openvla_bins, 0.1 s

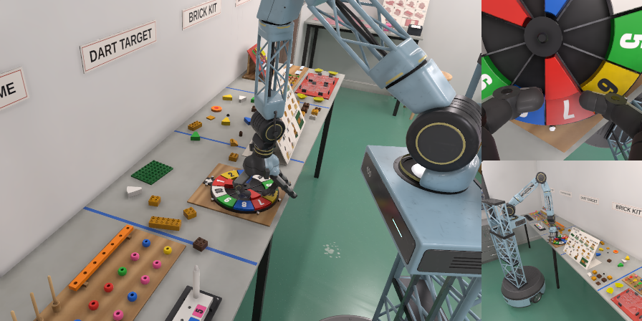R 52 118 1322, -10 81 58, 96 -7 26, 38, tips 0 -32 158, 30 124 157, 0 29 161, -30 125 157. Base. Camera 826, 6 -85 -53

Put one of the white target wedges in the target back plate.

126 122 124 128 130 129 78 128 128 128 128 128 128 128 128 128 128 128 128 128 128 128
